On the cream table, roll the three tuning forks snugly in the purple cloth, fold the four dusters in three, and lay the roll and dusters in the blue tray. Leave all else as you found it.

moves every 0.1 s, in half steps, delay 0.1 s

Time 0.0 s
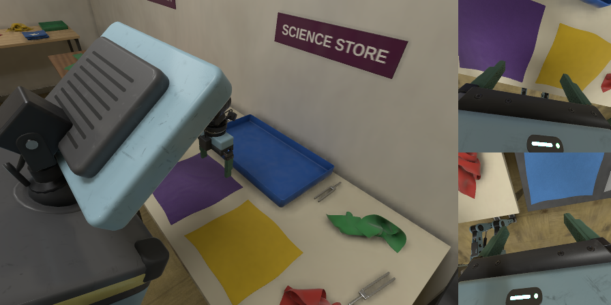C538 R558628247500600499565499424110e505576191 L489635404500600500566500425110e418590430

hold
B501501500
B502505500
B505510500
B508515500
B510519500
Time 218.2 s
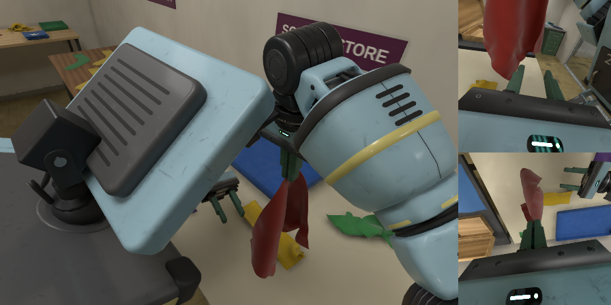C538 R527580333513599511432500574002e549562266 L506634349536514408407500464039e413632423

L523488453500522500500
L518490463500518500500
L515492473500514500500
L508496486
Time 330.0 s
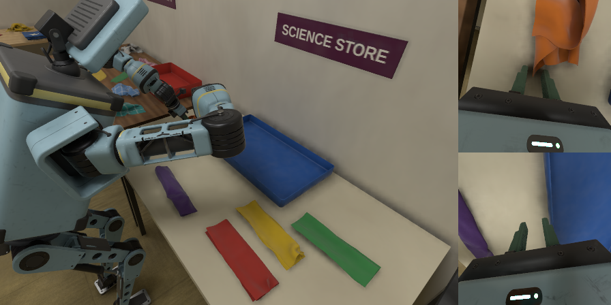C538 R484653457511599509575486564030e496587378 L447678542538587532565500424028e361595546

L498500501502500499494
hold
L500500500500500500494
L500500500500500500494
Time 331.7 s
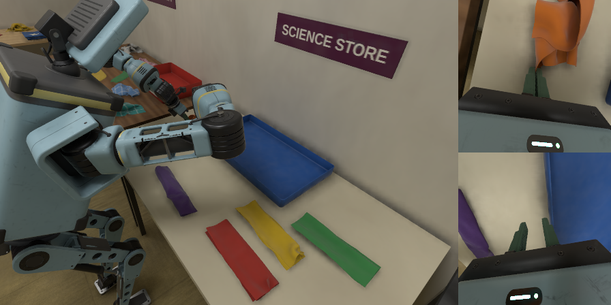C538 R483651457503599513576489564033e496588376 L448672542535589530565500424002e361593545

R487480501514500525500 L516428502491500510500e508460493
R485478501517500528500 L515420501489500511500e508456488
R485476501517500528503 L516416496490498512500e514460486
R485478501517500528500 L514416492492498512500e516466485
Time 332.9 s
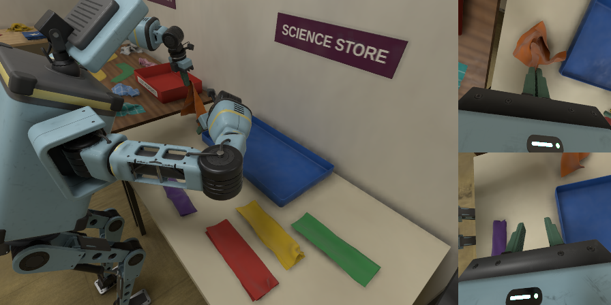C538 R475637459454571554576500565039e494599353 L450617530513598512571499429002e367567536

R488484507522498517500 L484424463491494510500
R486486508519498516500 L483428462492490507500
R486486509517500515500 L478430459493486505500
R483486511517500515500 L472430455493484505500e491458478
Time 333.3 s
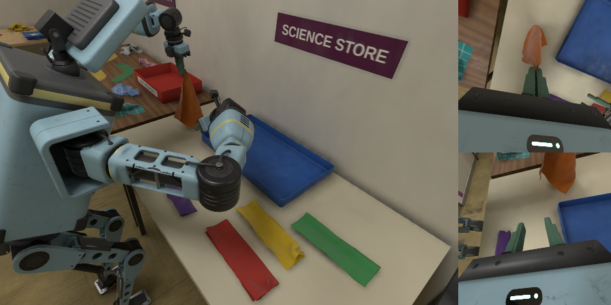C538 R472634460447559561576500565039e494603350 L446603523508599508575499434002e367560531

R481488512517500515500 L468432450494484507500
R481490512516500513500 L465434449494482507500
R483490513513500512500 L465438447491484505500
R483490513512500510500 L466446451491486505500
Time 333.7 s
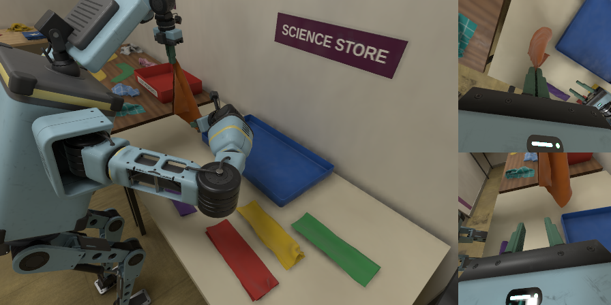C538 R468631463442545568576500565039e493606350 L438587510503600503583499445002e364552527

R483492513511500511500 L468454456493486505500
R486496509509500507500e500504500 L473462463495488504500
R490498508506500504500 L478472472497492503500
R495498504503500503500 L488486485497496503500
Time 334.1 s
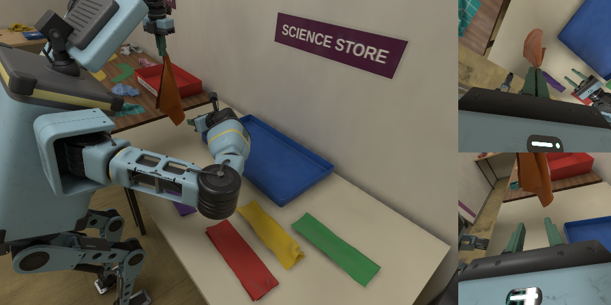C538 R465630465440538570576500565039e493608350 L433580503500600500587500451002e362548524

L497496497498498501500
R500500500
L500500500
hold
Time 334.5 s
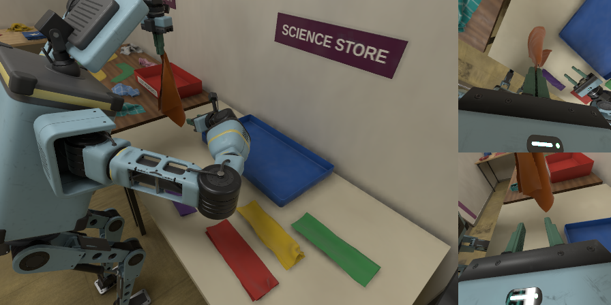C538 R465630465439537570576500565039e493608350 L433580503500600499587500451002e362548524

hold
hold
hold
hold
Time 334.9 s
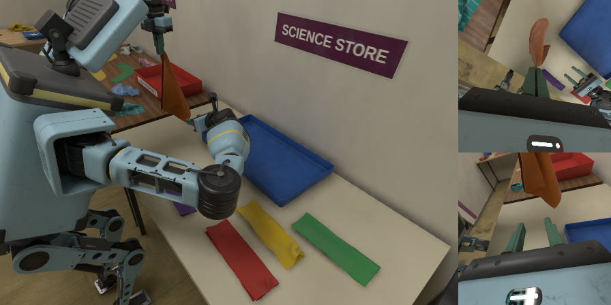C538 R465630465439537570576500565039e493608350 L433580503500600499587500451002e362548524

hold
hold
hold
hold
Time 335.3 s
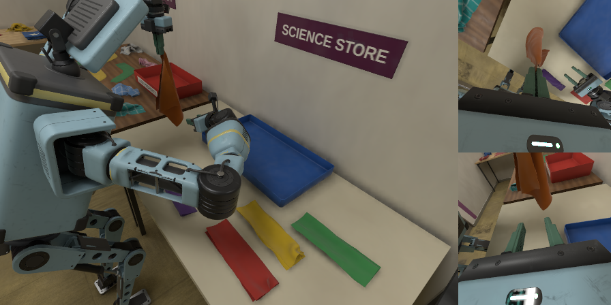C538 R465630465439537570576500565039e493608350 L433580503500600499587500451002e362548524

hold
hold
hold
hold
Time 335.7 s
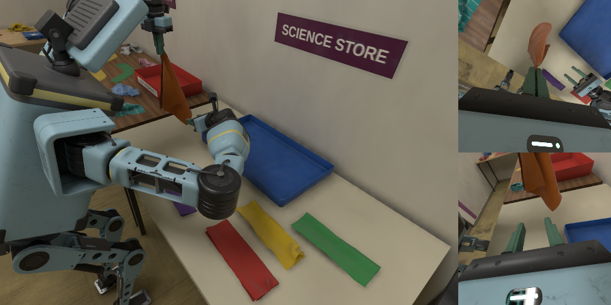C538 R465630465439537570576500565039e493608350 L433580503500600499587500451002e362548524

hold
hold
hold
hold
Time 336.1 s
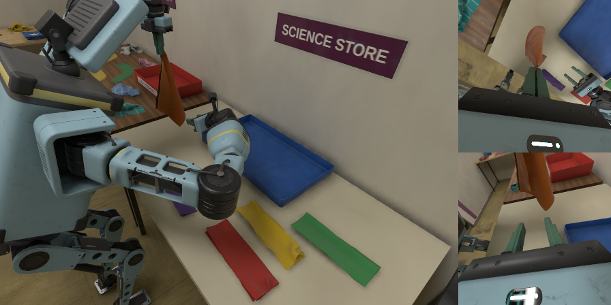C538 R465630465439537570576500565039e493608350 L433580503500600499587500451002e362548524

hold
hold
hold
hold
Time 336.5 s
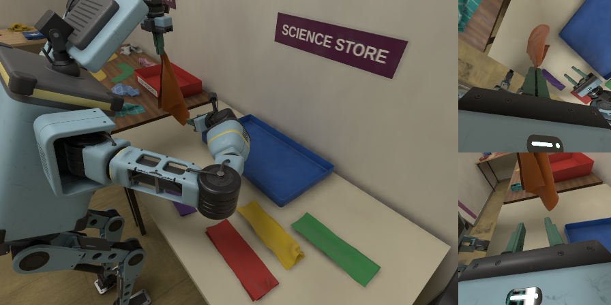C538 R465630465439537570576500565039e493608350 L433580503500600499587500451002e362548524

hold
hold
hold
hold
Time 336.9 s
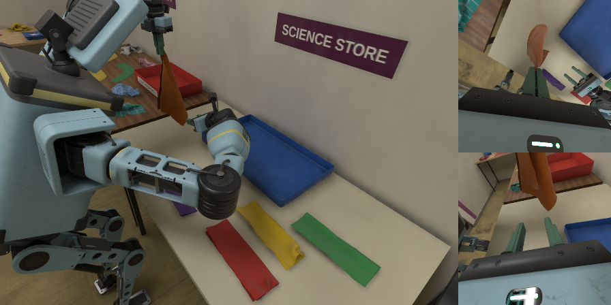C538 R465630465439537570576500565039e493608350 L433580503500600499587500451002e362548524

hold
hold
hold
hold
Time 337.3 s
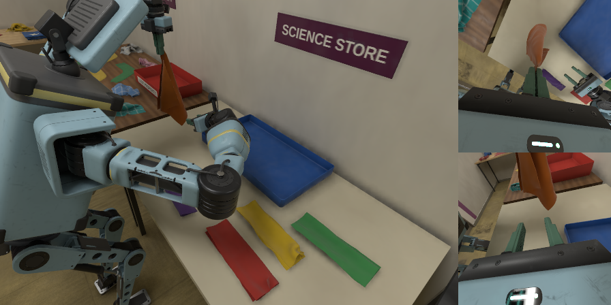C538 R465630465439537570576500565039e493608350 L433580503500600499587500451002e362548524

hold
hold
hold
hold
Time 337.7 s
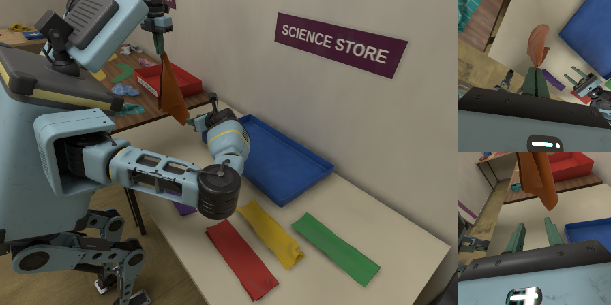C538 R465630465439537570576500565039e493608350 L433580503500600499587500451002e362548524

hold
hold
hold
hold
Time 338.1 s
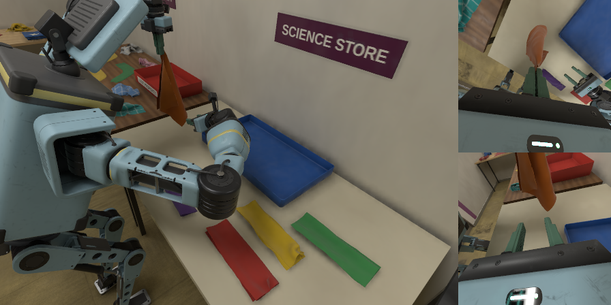C538 R465630465439537570576500565039e493608350 L433580503500600499587500451002e362548524

hold
hold
hold
hold
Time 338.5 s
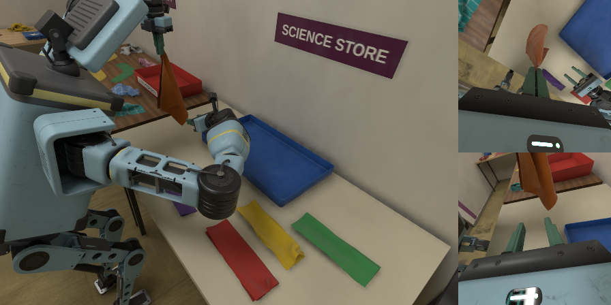C538 R465630465439537570576500565039e493608350 L433580503500600499587500451002e362548524

hold
hold
hold
hold
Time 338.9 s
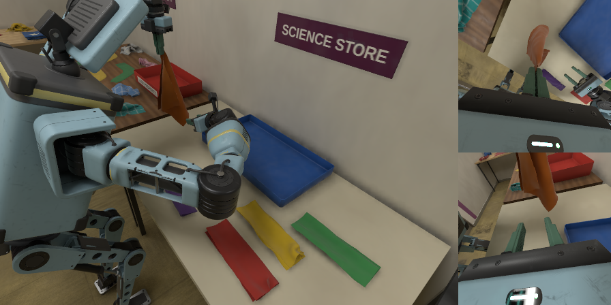C538 R465630465439537570576500565039e493608350 L433580503500600499587500451002e362548524

hold
hold
hold
hold
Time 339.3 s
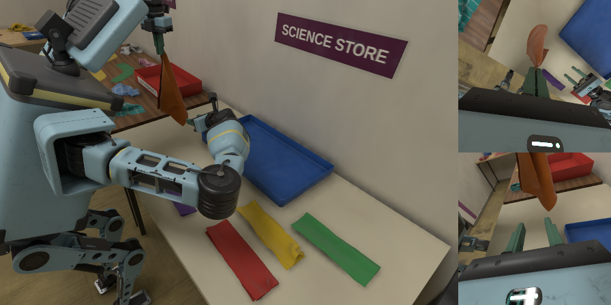C538 R465630465439537570576500565039e493608350 L433580503500600499587500451002e362548524

hold
hold
hold
hold
hold
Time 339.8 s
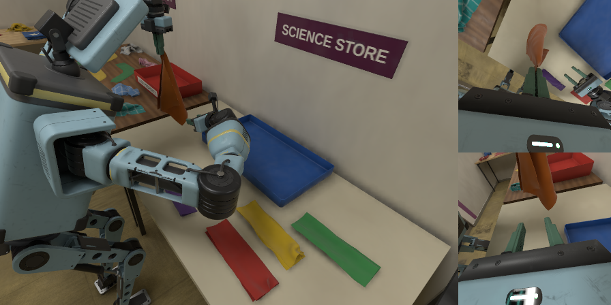C538 R465630465439537570576500565039e493608350 L433580503500600499587500451002e362548524

hold
hold
hold
hold
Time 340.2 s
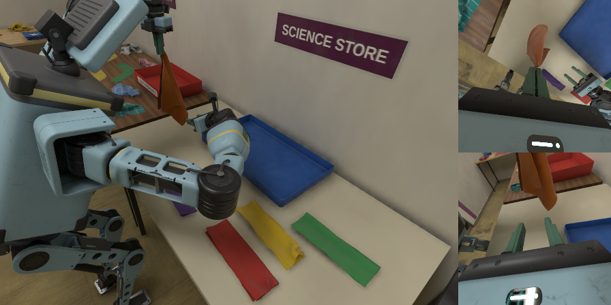C538 R465630465439537570576500565039e493608350 L433580503500600499587500451002e362548524

hold
hold
R495496515500492500500
R490494530500484500500
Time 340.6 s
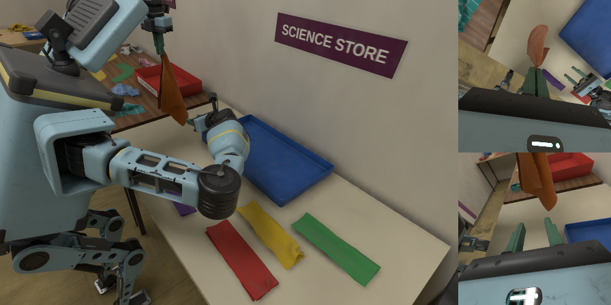C538 R465630466438537569574500567039e494608352 L433580503500600499587500451002e362548524

R486492542500478500500
R484492549500474500500
R482490554500470500500
R481488557499470498500
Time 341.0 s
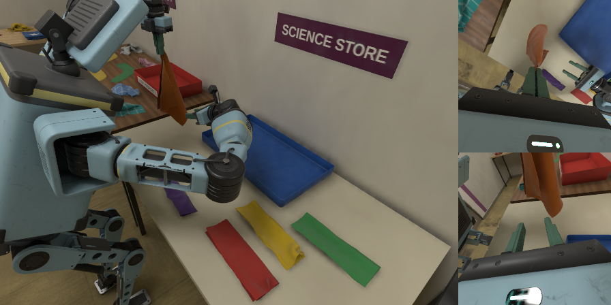C538 R462628476426537556560500580039e496610369 L433580503500600499587500451002e362548524

R481488557499470498500
R480490555500470500497e490516607
R481492552500472500500e484516603
R484492547500474500500 Le497494497
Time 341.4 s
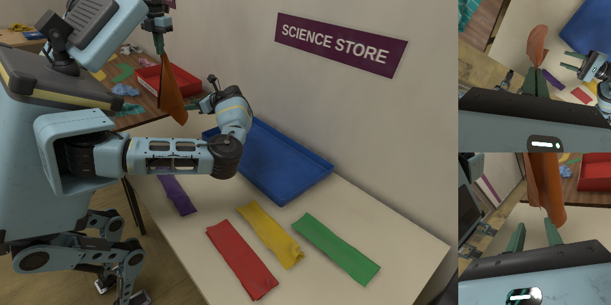C538 R458626489414538536539500592036e495613392 L433580503500600499587500451002e362548524

R486490537500480500500e479502574
R489494528500484500500e479508557
R495500515e487510533
hold
